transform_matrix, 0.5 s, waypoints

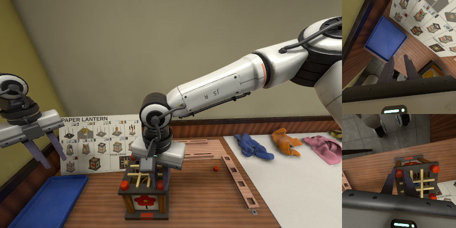R 382 -54 995, 0 1 -100, 52 85 1, 24. L 540 280 1026, -1 0 -100, 55 -84 0, 32. Base. Camera 157 -24 1374, 83 -23 -50, -27 -96 0
right matrix: -0.855 0.519 0.003 0.382 0.519 0.855 0.007 -0.054 0.001 0.007 -1.000 0.995; gripper: 0.024
left matrix: 0.835 0.550 -0.006 0.540 0.550 -0.835 -0.001 0.280 -0.005 -0.002 -1.000 1.026; gripper: 0.032
base: 0.000 0.000 0.000

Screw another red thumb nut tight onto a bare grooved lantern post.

right matrix: -0.329 0.944 0.003 0.382 0.944 0.329 0.003 -0.054 0.002 0.004 -1.000 0.994; gripper: 0.039
